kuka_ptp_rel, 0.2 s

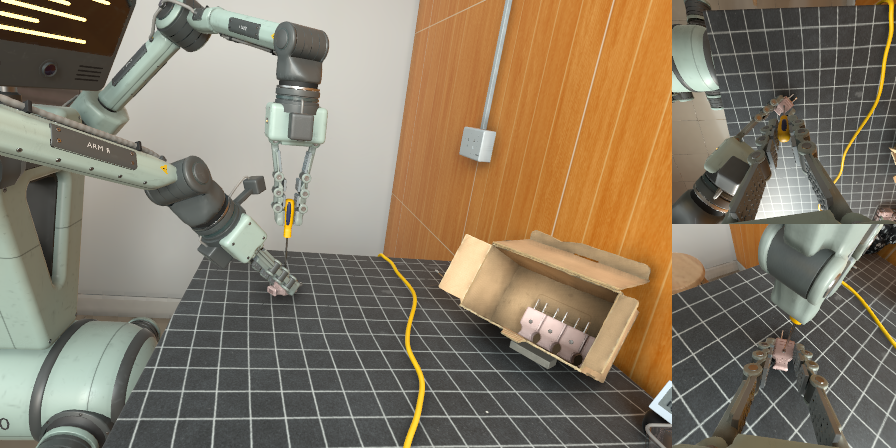R joints -40 120 38 131 77 -29 36, 527 -135 25, 54 46 -71, 65 -76 0, 28. L joints 138 -11 -129 65 -26 80 152, 533 -126 136, 0 -1 -100, 98 19 0, 14. Torso joints 157. Camera 524 -764 314, 13 95 -29, 99 -10 10

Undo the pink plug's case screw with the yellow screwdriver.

R: PTP_REL {A1 0.10, A2 -0.02, A3 0.00, A4 -0.01, A5 0.20, A6 -0.03, A7 -0.14}
R: GRIP(0.0)
L: PTP_REL {A1 -3.90, A2 2.25, A3 6.48, A4 -0.65, A5 -7.59, A6 2.67, A7 -20.36}
L: GRIP(0.2)
